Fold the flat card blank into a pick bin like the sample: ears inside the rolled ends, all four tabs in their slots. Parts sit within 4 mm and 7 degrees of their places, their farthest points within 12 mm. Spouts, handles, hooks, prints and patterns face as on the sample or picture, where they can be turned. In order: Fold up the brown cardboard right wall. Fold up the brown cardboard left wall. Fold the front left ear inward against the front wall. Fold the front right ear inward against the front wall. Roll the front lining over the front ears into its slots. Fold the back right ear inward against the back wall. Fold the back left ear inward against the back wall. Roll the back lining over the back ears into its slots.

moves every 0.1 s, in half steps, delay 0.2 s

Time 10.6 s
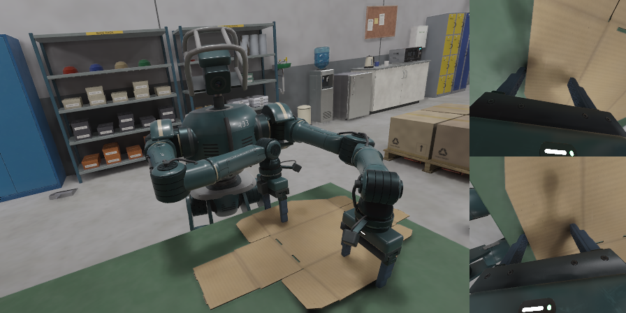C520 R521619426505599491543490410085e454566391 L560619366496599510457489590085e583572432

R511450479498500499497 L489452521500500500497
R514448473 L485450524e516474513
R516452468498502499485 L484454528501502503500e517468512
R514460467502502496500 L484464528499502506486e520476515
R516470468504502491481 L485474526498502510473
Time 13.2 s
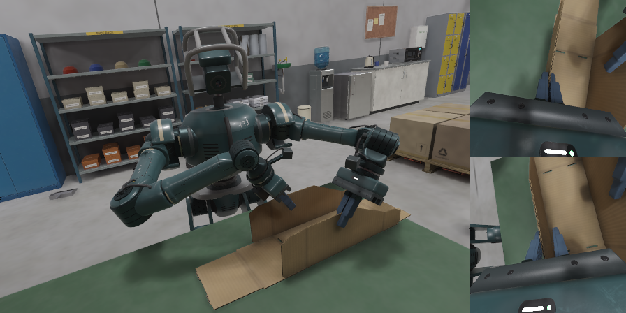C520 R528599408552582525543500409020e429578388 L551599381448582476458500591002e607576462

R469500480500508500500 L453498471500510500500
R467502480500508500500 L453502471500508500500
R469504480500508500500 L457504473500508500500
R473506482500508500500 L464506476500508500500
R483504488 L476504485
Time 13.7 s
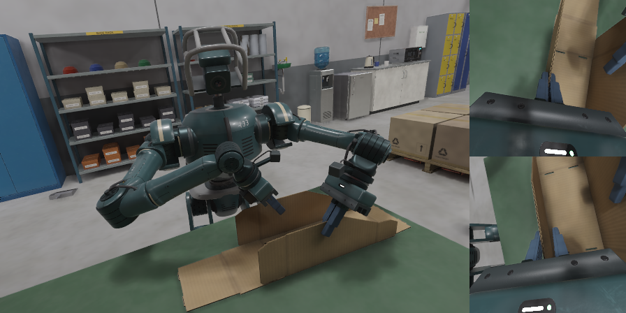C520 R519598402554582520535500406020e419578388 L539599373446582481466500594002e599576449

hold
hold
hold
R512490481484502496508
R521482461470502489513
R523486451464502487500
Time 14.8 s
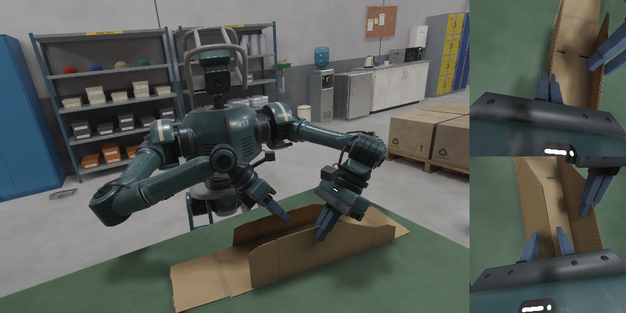C520 R522597389562578495531469410034e416577388 L536599371446582482468500595002e597576446

R507520479493500497500
R504516486
R502516490
R502518490
R502520490
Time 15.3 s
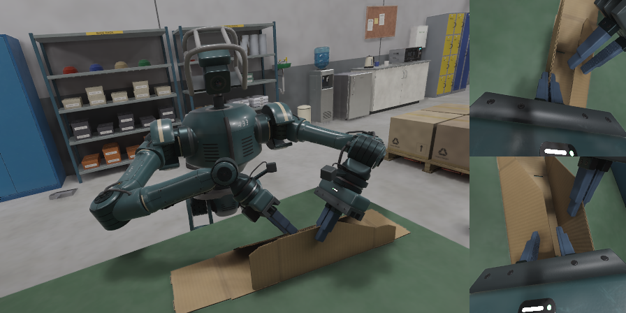C520 R525602382566573486530457415034e415580389 L536599371447582480467502595002e597576446

R502520490
R503522488
R503522488
R502524490
R502524490
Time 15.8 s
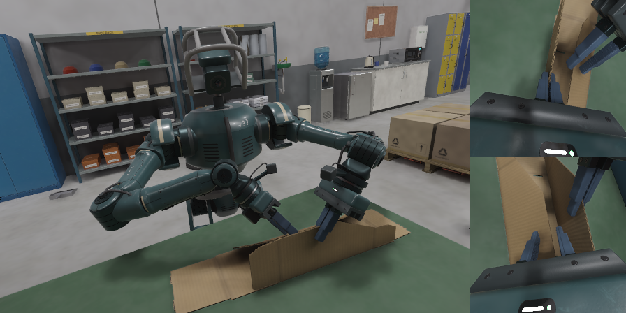C520 R525602381567573486530457415034e415581389 L536599371447582480467502595002e597576446

R502526490
R503528488
hold
R502528490
R502530490
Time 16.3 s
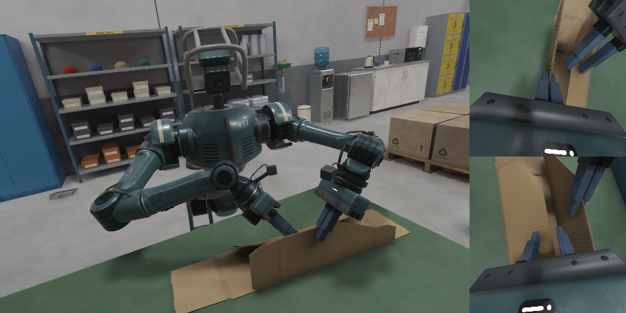C520 R525603381567573486529456415034e415581389 L536599371447582480467502595002e597576446

R502532490
R502532490
R502532490
R502534490
R502536490
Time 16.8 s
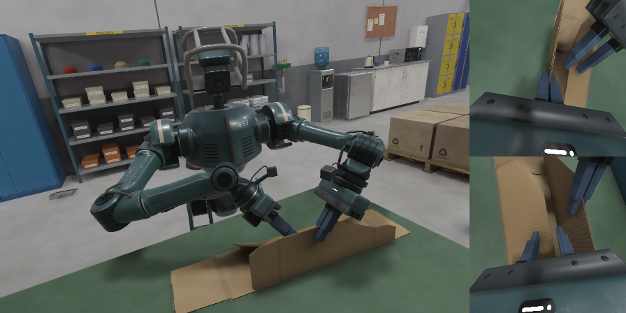C520 R525604381567573486529456415033e415581389 L536599371447582480467502594002e597576446

R502536490
R502538490
R502538490
R502540490
hold
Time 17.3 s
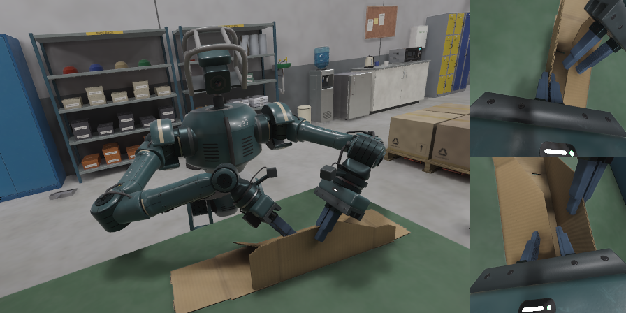C520 R525604380568572486529456415033e415582390 L536599371447582480467502594002e597576446

hold
hold
hold
R501538492
R501540492
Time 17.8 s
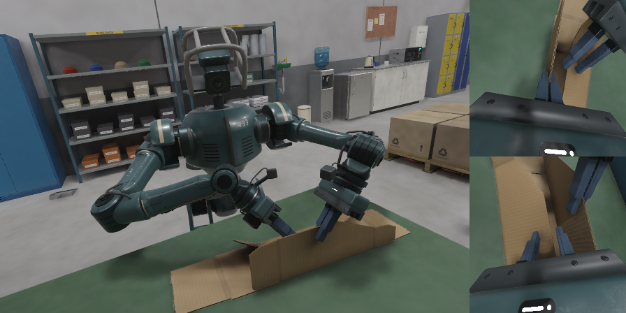C520 R525605380568572486529456415033e415582390 L536599371447582480467502594002e597576446

R501540492
R501542492
R501542494
R500540496
R500542496
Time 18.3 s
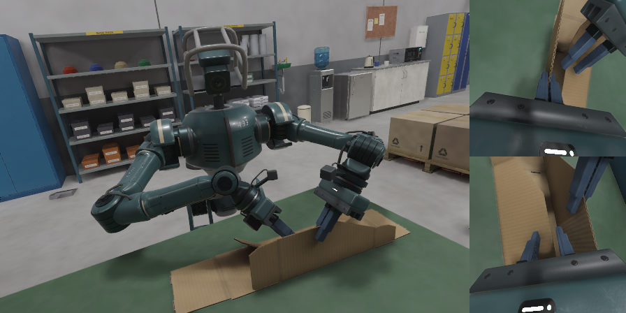C520 R525606380568572485529455415033e415583390 L536599371447582480467502594002e597576446

hold
R500542496
R500540496
R500528500
R498510506
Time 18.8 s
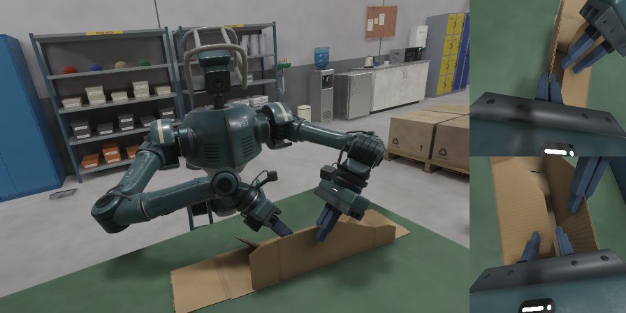C520 R526606379568572485529455415032e415583390 L536599371447582480467502594002e597576446

R491486520506502507500
R486462538512502507503
R484452548522500509500
R484462552529500513504
R483478556534500512500 L500504500
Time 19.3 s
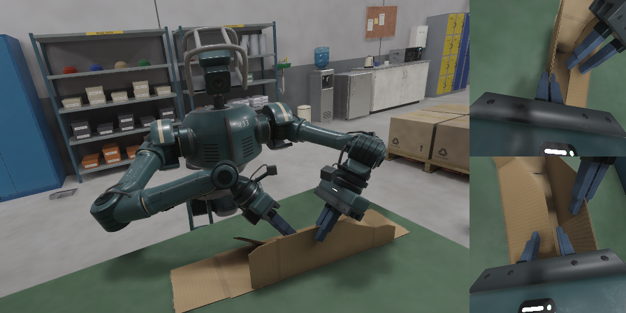C520 R524602383565575487529460413036e415580389 L536599371446582482468500595002e597576446

R481492559534500512504
R478506562536500513500
R478512562534500512500
R487510540523500508500
R496504516
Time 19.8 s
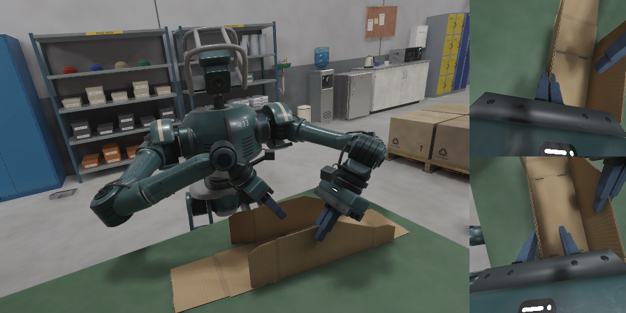C520 R519597398557582510532490406044e417577388 L536599371446582482468500595002e597576446

hold
hold
hold
R501504498500500500487
R502506496500500500473
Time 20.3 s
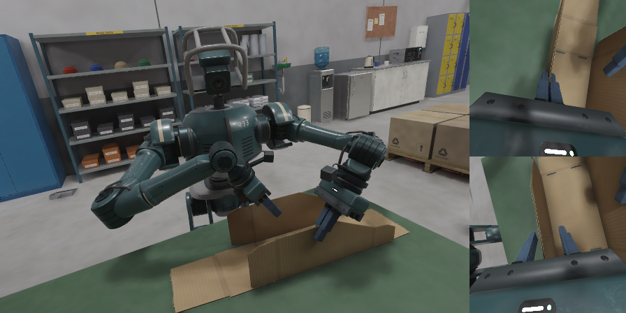C520 R517598403554582518532500405044e417578388 L536599371446582482468500595002e597576446

R502508496
hold
R501504498
R501502498500500500490
hold
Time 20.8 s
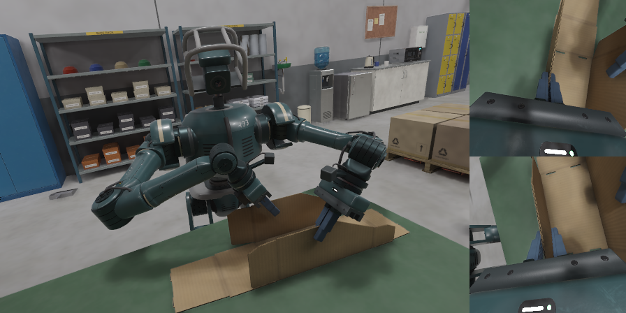C520 R518599403554582518532500405017e417579389 L536599371446582482468500595002e597576446

R500502500
hold
R500502500500500500495
hold
hold
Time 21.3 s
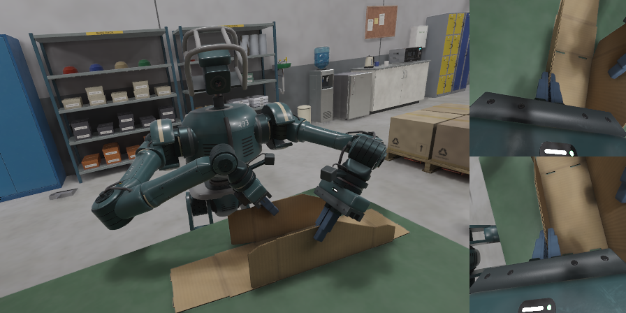C520 R518599402554582518532500405003e417579389 L536599371446582482468500595002e597576446

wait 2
L502504501
L506502502500500500510
R500502500 L509500504500500500508
L512498507500500500520
L508492512504500502500
L503490519509500504515
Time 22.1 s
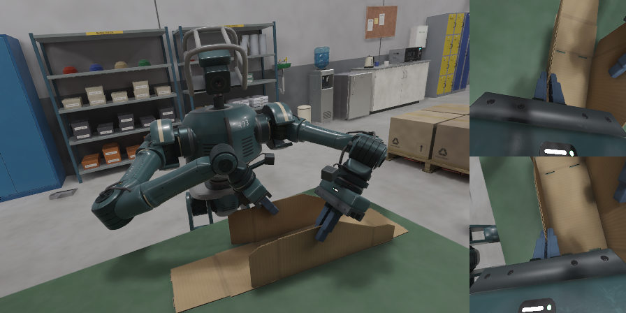C520 R518599403554582519533500405002e417579389 L537600372446582482468499595010e597576446

L495486533518500508500
L487486547530500511504
L482494553536500513500
L481508555537502511500
L481522555535502510500
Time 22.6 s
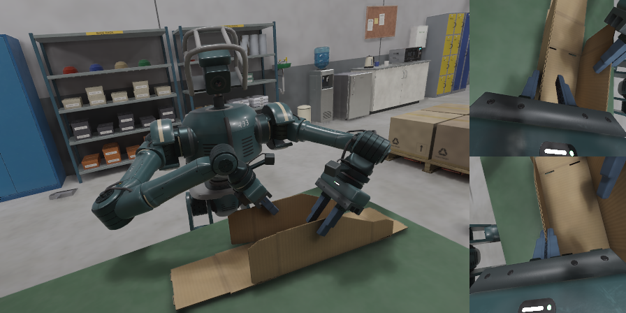C520 R518599403554582519533501406002e417579389 L536597378442581493468486594034e598575447

L483530551530500511500
L488530538521500507500
L490526528512502503500
L492518518506502502500
L495514511
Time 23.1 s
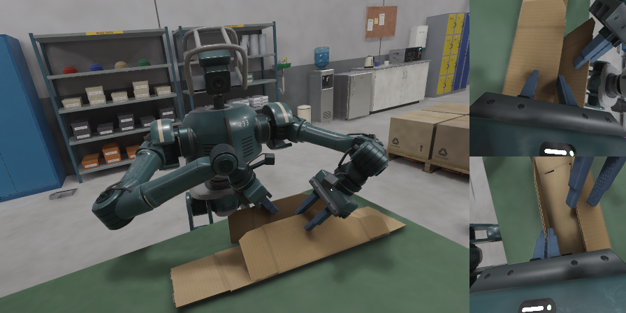C520 R517599404553582521534502406002e417579389 L532602391435574514471458586036e599580450

L496512509
L496512509504502500500
L496512509
L494512508
L493512510
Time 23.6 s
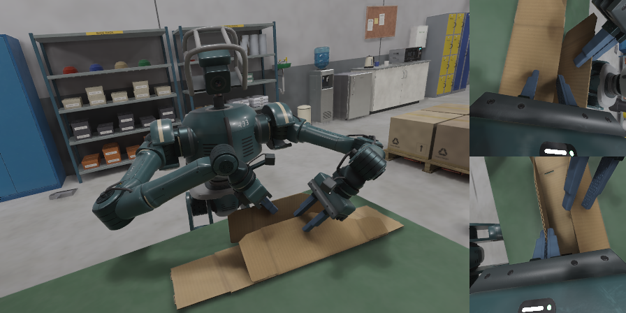C520 R517599404553582522534504406002e417579389 L532603392434574514471458586035e599581451

L493514510
L493514510
L493514510
L493514510
L493514510
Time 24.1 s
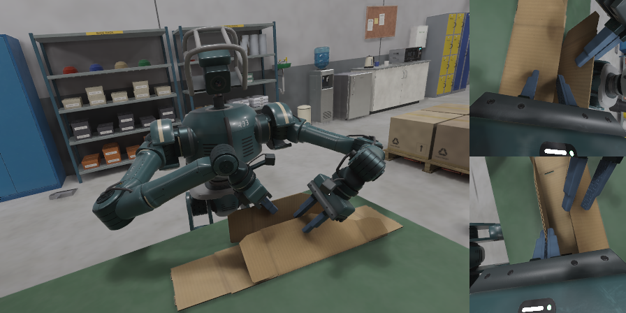C520 R517599404553582523535504406002e417580389 L532604393434574513470458586035e599581451

L493516510
L493516510
L493518510
L493520510
L493520510
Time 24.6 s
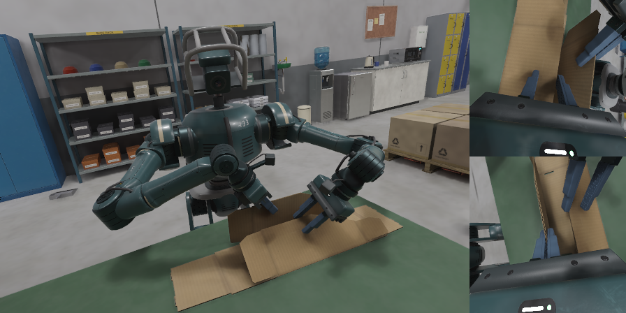C520 R517599404553582523535504406002e417580389 L532605393434574513470458586035e600582452

L493522510
L493524510
L493524510
L493526510
L493528510
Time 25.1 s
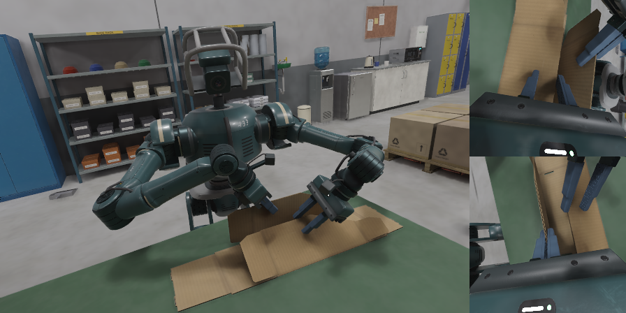C520 R517599404553582523535504406002e417580389 L532605393434574513470459586035e600582452

L493528510
L493528510
hold
L494528508
hold
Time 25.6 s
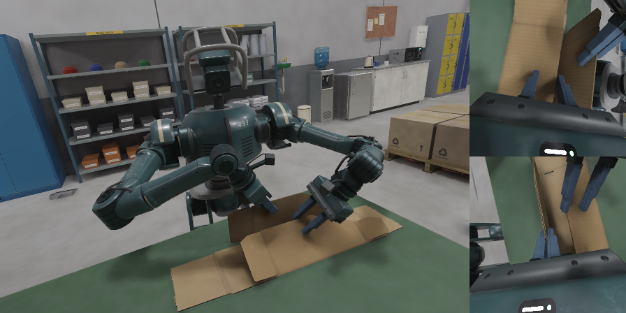C520 R517599404553582523535504406002e417580389 L531606394434574512471459586035e600582453

hold
hold
L494528508
L494530508
L494532508
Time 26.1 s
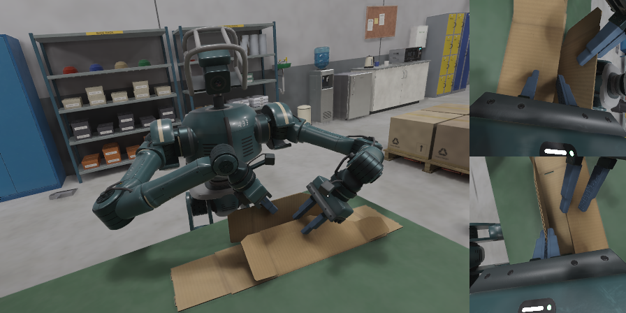C520 R517599404553582523535504406002e417580389 L531606394434574513471459586036e600582453

L494534508
hold
L495536507
L495538507
L495538507
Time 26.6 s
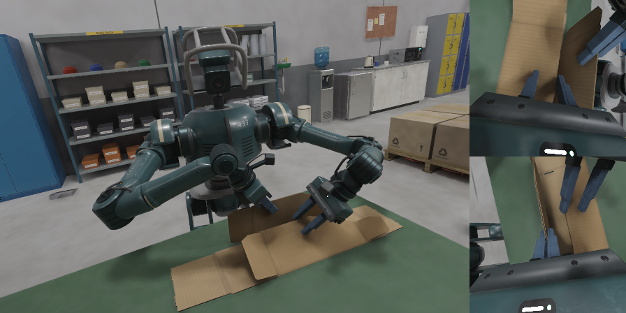C520 R517599404553582523535504406002e417580389 L531607394434574512471459587035e600583453

L495540507
L495542507
hold
hold
L497532503
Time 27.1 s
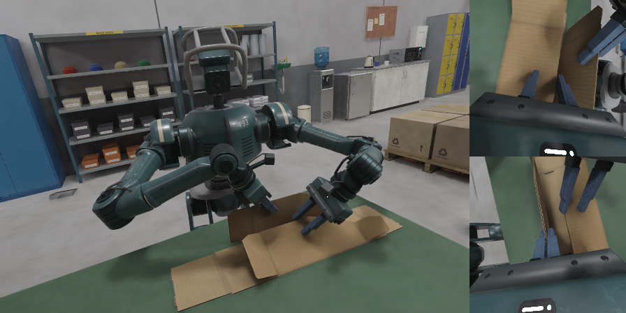C520 R517599404553582522535503406002e417580389 L531607395433573512471459587035e600583453

L498520499
L502490486503502497500
L508460471498502495500
L513448453485500494500
L516452446473500491505
